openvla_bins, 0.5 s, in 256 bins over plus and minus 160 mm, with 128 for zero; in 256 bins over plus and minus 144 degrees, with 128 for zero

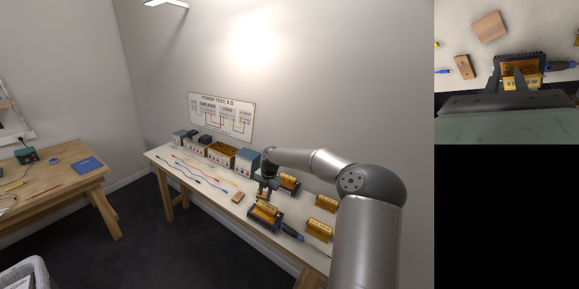R 226 241 776, 0 88 47, 75 31 -58, 29. Base. Camera 684, 0 -88 -47

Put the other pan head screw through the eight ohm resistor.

112 106 135 128 160 145 70 128 128 128
